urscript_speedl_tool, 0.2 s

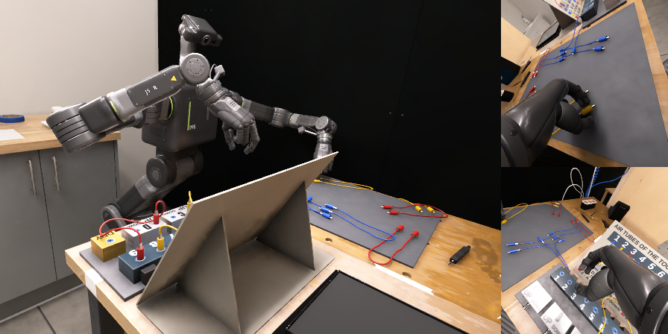R -10 204 781, 9 97 24, 95 -1 -31, 28, tips 15 25 124, 23 68 125, 6 68 125, -10 40 66, -21 39 60. L 311 410 1188, 0 100 0, 18 0 98, 28, tips 15 -25 124, 24 -68 126, 6 -69 125, -10 -40 66, -21 -39 60. Base. Camera 1292, 3 32 95, 100 -8 0

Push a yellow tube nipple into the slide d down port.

speedl(in_tool([0.000, 0.000, 0.000, 0.00, 0.00, 0.00]), a=5) # right
rq_move(178) # right
set_thumb([0.000, 0.000, 0.000]) # right
set_index([0.000, 0.000, 0.000]) # right
set_middle([0.000, 0.000, 0.000]) # right
set_ring([0.000, 0.000, 0.000]) # right
set_little([0.000, 0.000, 0.000]) # right
speedl(in_tool([-0.002, -0.001, 0.002, 0.00, 0.00, 0.00]), a=5) # left
rq_move(181) # left
set_thumb([0.000, 0.000, 0.000]) # left
set_index([0.000, 0.000, 0.000]) # left
set_middle([0.000, 0.000, 0.000]) # left
set_ring([0.000, 0.000, 0.000]) # left
set_little([0.000, 0.000, 0.000]) # left
set_base([0.000, 0.000, 0.00])
